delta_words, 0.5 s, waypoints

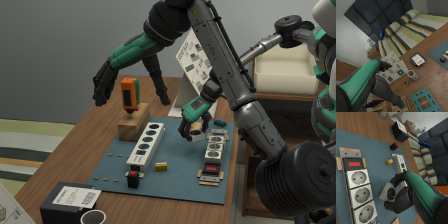R 72 689 1185, 1 97 26, -90 12 -43, 45, tips 15 16 124, 24 76 125, 6 75 125, -10 42 56, -22 42 51. L -73 313 678, 0 100 1, 98 0 -20, 96, tips 15 12 123, 21 -106 124, 4 -106 125, -13 -107 122, -28 -104 102. Base. Camera 775, -1 45 89, 100 3 0

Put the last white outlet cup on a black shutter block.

R right 33 up 14 near 106 cw 30 tipleft 1 close 14t503529493i499485497m499484496r500500500l501499501 L right 0 B500500500
